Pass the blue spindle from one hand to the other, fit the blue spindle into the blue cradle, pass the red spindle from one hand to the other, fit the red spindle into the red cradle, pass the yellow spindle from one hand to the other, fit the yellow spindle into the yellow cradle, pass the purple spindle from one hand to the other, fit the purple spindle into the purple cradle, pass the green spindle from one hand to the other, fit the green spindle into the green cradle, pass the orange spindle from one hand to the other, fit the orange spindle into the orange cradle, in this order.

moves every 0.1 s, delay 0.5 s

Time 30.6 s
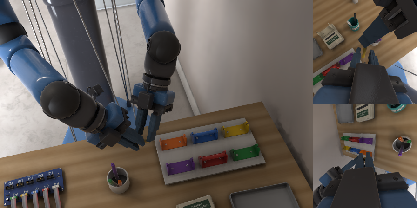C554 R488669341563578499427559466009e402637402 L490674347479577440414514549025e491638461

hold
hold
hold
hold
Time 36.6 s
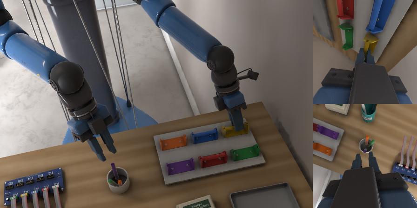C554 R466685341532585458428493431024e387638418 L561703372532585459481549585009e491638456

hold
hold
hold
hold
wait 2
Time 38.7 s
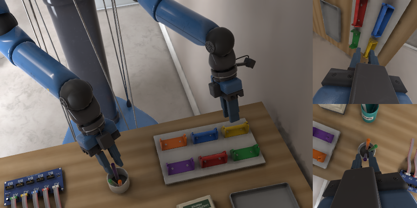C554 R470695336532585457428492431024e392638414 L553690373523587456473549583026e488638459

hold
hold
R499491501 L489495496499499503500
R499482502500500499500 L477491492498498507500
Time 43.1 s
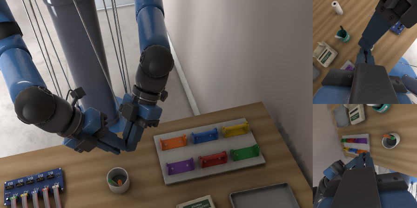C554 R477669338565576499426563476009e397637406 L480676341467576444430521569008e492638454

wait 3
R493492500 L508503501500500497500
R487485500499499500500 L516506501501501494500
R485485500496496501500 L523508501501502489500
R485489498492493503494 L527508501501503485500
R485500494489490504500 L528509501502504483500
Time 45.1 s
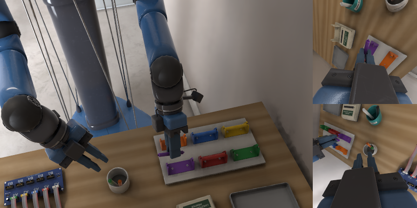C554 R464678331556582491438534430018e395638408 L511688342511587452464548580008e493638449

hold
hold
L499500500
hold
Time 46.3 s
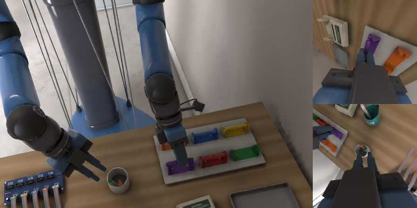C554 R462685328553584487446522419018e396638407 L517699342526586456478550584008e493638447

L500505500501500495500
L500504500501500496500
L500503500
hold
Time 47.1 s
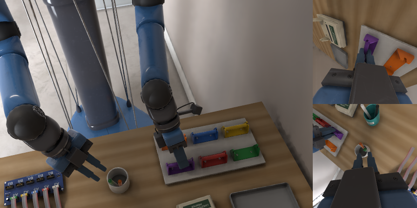C554 R462685329553584487446522419018e396638407 L517703342532584457482550585008e493637446

hold
hold
L500501500
hold
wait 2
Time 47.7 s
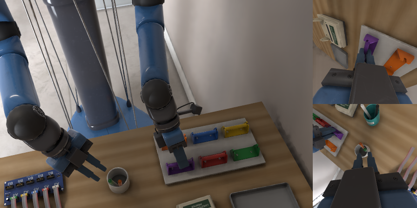C554 R462685329553584487446522419018e396638407 L517703342532584457482550584008e493637446

R505508499 L498491502
R510516497 L496482504500499502510
R512518497 L495480505499497507500
R511517498 L496481505497496511500
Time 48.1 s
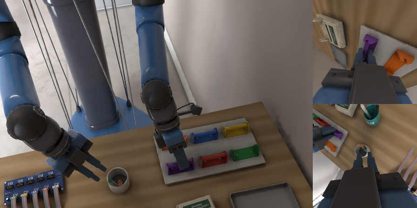C554 R462685328553584487446522419018e396638407 L517704342532584457482550585015e493637446

R508512498 L496483505497496512500
R505507499 L496485505497497511500
R502504500 L497491503498498507500
hold
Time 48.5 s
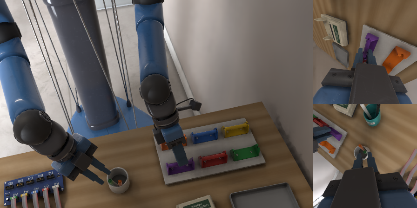C554 R465689328553584488446522419018e397637406 L516698343530585457479550584017e493638447

hold
R500500500500500500482
R500500500
hold
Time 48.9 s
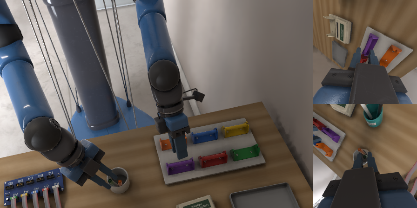C554 R468694327553584488446522419018e398637404 L514692346518587454467549580025e493638451

hold
hold
hold
hold
hold
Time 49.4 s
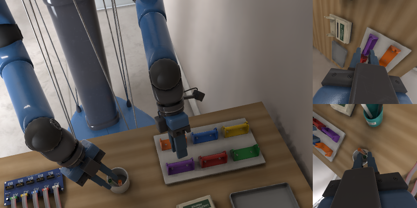C554 R468695327553584488446522419018e398637403 L514691345517587454466549580025e493638452

R500492499 L495493502499498506500
R499484499500501499500 L490486504498496512500
R499478500504503498500 L487482505498495515500
R502473502507505496500 L485480506498494517500
R510469507510506494500 L484479506498494518500
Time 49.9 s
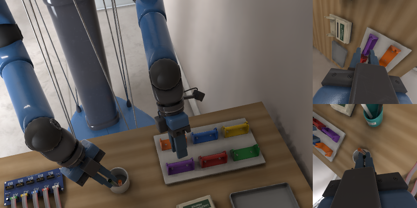C554 R468695327553584488446522419009e398637403 L514691345517587454466549580025e493638452

R517470515512507493500 L485479505499494518500
R524474521513507492500 L485479505499494518500
R527479524513507493500 L484479505499494518500
R525482523511507494500 L483480505500495518500
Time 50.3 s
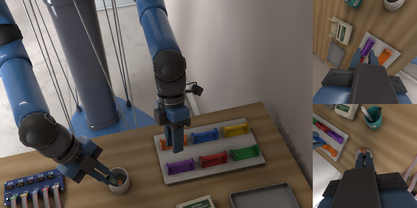C554 R468687327554583489444526422009e398637404 L510685347504588453453544577025e493638453

R521485520510506494500 L482481504500495518500
R516489515508504495500 L480485501501495518500
R511492510506502497500 L480491498501495517500
R506495505 L485499495501497513500
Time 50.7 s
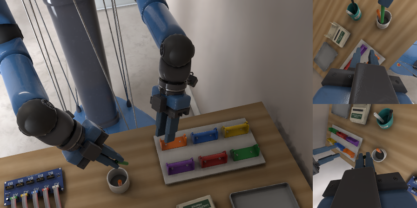C554 R477675334562578497440545435009e399637403 L503676350485586451435529570025e492638455

L491505494501498508500
L496505496
L499502499
hold
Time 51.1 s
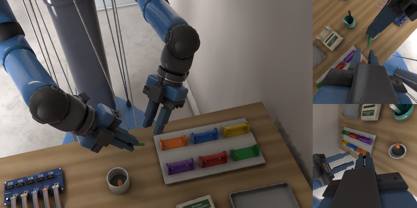C554 R485669341568574502438558446009e399637405 L495669351467580449424510565025e492638456

hold
hold
L498505496
L495510492
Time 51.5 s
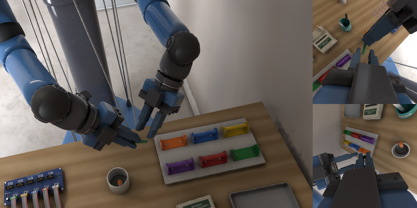C554 R486668342568573503439559448009e399637404 L491670349460576449422501563025e492638455

L494511492
R500500500 L495509493500500501500
L496507495
L498505497
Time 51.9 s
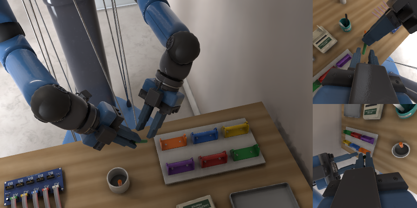C554 R486668342568573503439559447009e399637404 L491670349460576449422501563025e492638455

L499502499
hold
L500500500500500500474
hold
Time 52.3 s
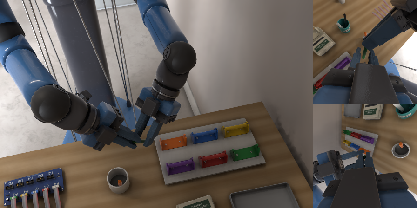C554 R486669342568573503439559448009e399637404 L489675345460576449422501563025e493638453

hold
hold
hold
hold
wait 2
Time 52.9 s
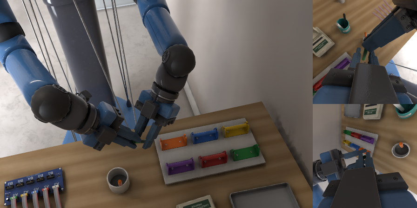C554 R486668342568573503439559447009e399637404 L488676345460576449422501563025e493638452

R500500500500501500515
hold
hold
hold
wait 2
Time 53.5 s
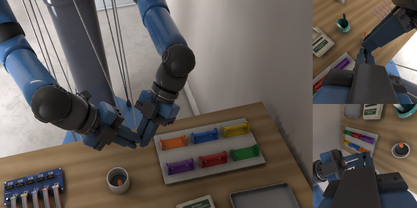C554 R486668342568573503439559448009e400637404 L488676345460576449422501563009e493638452

hold
hold
R494494500499500500500 L510501501499501497500
R488490499497500502500 L521503503499502494500
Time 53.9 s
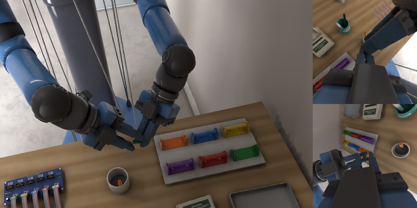C554 R486669342568573503438559448024e399637404 L488676345460576449422501563009e493638452

R485495495494501505500 L532505504499502491500
R484504491490502507500 L539506504499503487500
R485513489488503509500 L543507505499505484500
R488519488487503510500 L545508505499505483500
R490522487487503510500 L546508505500505483500
R489522487487503510500 L547507505500505482500
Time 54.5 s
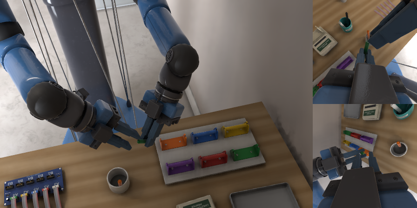C554 R483666342567574501438557447024e398637405 L493676345462577449423504564009e493638452

R489522488487503510500 L547507505500505482500
R490521488487503510500 L546507505501505483500
R492517490489503508500 L546507505501505483500
R493513492491502506500 L546508505501506483500
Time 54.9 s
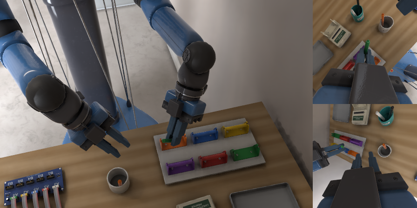C554 R477671337557581486429539441024e396638409 L511680347476583449430522568009e494638450

R496507496495501504500 L546508505502506483500
R499502499 L546508505502505483500
R500500500 L542512505502505483500
L536516504503505484500
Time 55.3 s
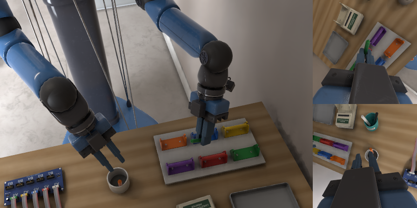C554 R473681332543584467422516439024e395638411 L532683349494587451444538574009e496638448

L525519503502504487500
L514520501502503490500
L506517501501501494500
L501512500
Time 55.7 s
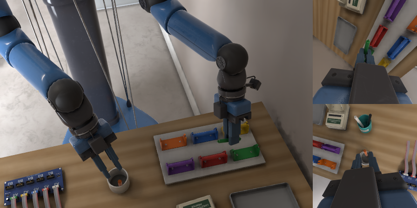C554 R471685329537584460421506440024e394638412 L552687351512587452462548579009e499637445

L499506500
hold
L500500500
hold
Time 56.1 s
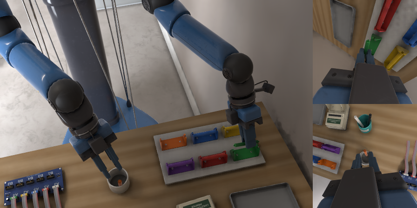C554 R471685330537584460421506440024e394638412 L564695353525585454477551583009e501637443

hold
L501502500
L502504500
L502504500500500499500
L501504500
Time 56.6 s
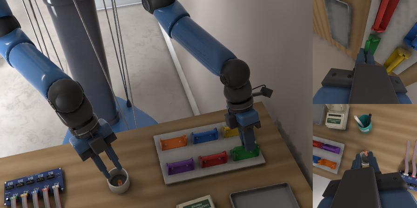C554 R471685330537584460421506440024e394638412 L564698353527585454478552583009e501637443

L501505500
L501505501
L500504501501500498500
L500505500501501496500
L500505500501501496500
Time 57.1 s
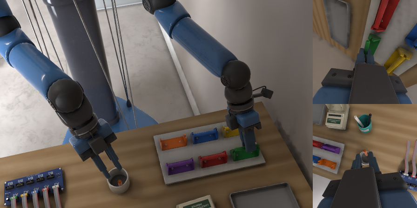C554 R471685330537584460421506440024e394638412 L565700352527585454478552583009e501637442

L500505500501500496500
hold
hold
hold
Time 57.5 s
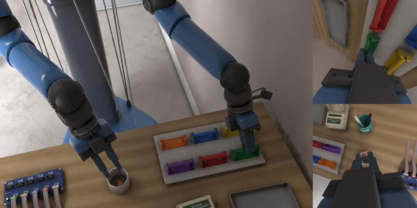C554 R471685330537584460421506440024e394638412 L565702353529584455479552583009e501637442

L500501500500500500510
L500501500500500500507
hold
hold
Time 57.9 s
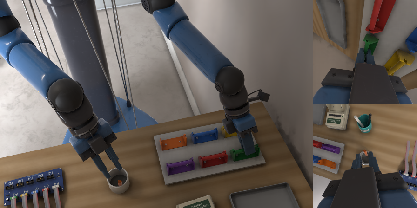C554 R471685330537584460421506440024e394638412 L565703353533583456482552584009e501637442

hold
hold
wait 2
R504508497 L498490503
R508516493499499500500 L495480505500499502510
